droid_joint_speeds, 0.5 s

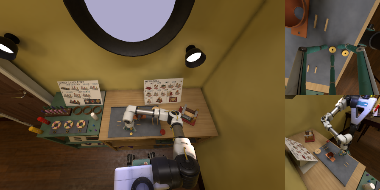R joints 58 15 -86 91 -121 86 91, 398 77 31, 0 0 -100, -96 27 0, 40, tips 0 -26 200, 23 13 199, -23 13 199. Torso joints 523. Base. Camera 46 -10 1184, 54 -4 -84, -8 -100 0

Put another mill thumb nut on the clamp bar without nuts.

[-0.01, 0.00, 0.00, -0.01, -0.01, -0.01, 0.00, 0.78, 0.000, 0.003, 0.000, -0.002, -0.002, 0.000, 0.002, -0.001, 0.000, 0.000, 0.000, 0.000, 0.000]
